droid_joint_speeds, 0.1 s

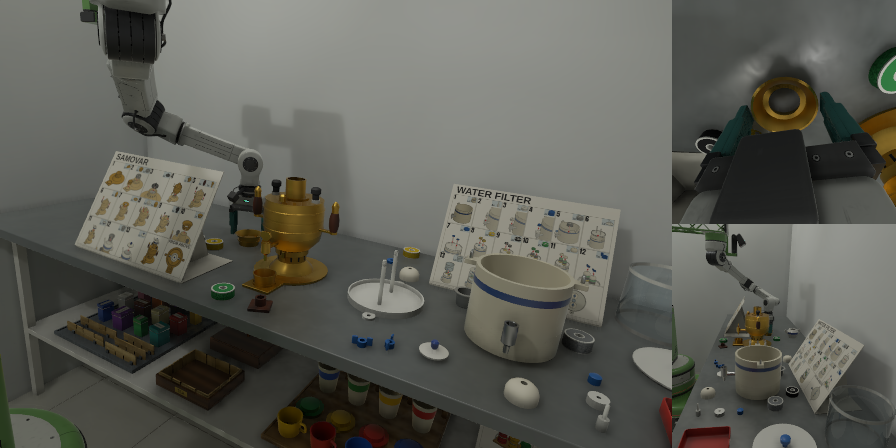R joints -54 63 113 95 -59 -71 -67, 716 -21 41, 0 -1 -100, 27 -96 1, 94. Torso joints 507. Base. Camera -313 -831 469, 86 42 -28, 46 -88 9

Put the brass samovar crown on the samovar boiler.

[0.00, 0.00, 0.00, 0.00, 0.00, 0.00, 0.00, 0.00, 0.000, 0.000, 0.000, 0.00]
